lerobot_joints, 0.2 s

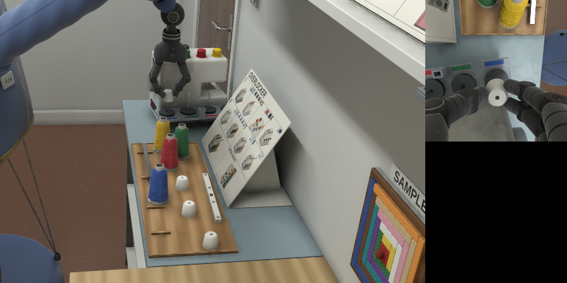R joints 127 9 -109 107 -66 32 -1, 638 124 152, -1 0 -100, -99 -15 1, 22, tips 0 -24 176, 15 20 178, -15 22 178. Torso joints 468. Base. Camera 786 -1751 905, 1 90 -45, 100 3 8
{"j1.pos": 127.3, "j2.pos": 8.8, "j3.pos": -109.2, "j4.pos": 106.8, "j5.pos": -66.4, "j6.pos": 31.7, "j7.pos": -0.5, "grip.pos": 15, "thumb_x.pos": 0.0, "thumb_y.pos": -23.6, "thumb_z.pos": 175.9, "index_x.pos": 15.2, "index_y.pos": 20.0, "index_z.pos": 177.5, "middle_x.pos": -15.2, "middle_y.pos": 22.2, "middle_z.pos": 177.9, "t1.pos": 468.1, "forward.pos": 0.0, "left.pos": 0.0, "turn_left.pos": 0.0}

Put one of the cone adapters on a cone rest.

{"j1.pos": 125.8, "j2.pos": 8.6, "j3.pos": -109.6, "j4.pos": 107.5, "j5.pos": -65.9, "j6.pos": 29.7, "j7.pos": 0.2, "grip.pos": 5, "thumb_x.pos": 0.0, "thumb_y.pos": -13.2, "thumb_z.pos": 172.5, "index_x.pos": 15.2, "index_y.pos": 14.3, "index_z.pos": 175.7, "middle_x.pos": -15.2, "middle_y.pos": 11.5, "middle_z.pos": 174.6, "t1.pos": 468.1, "forward.pos": 0.0, "left.pos": 0.0, "turn_left.pos": 0.0}
